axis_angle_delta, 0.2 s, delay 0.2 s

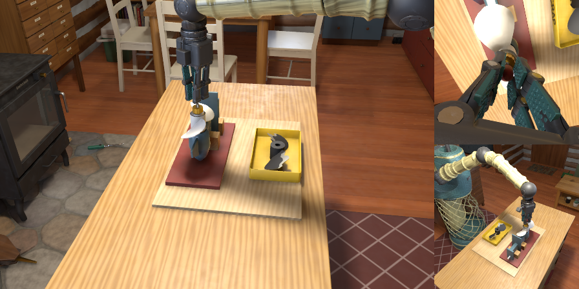R 922 -520 237, 0 0 -100, -62 78 0, 14. Camera 1005 481 720, -11 -83 -54, -99 14 -2

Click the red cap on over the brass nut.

position: 0.0 0.0 -0.6; rotation: -0.57 -0.60 -0.56 0.1; gripper: 0.0
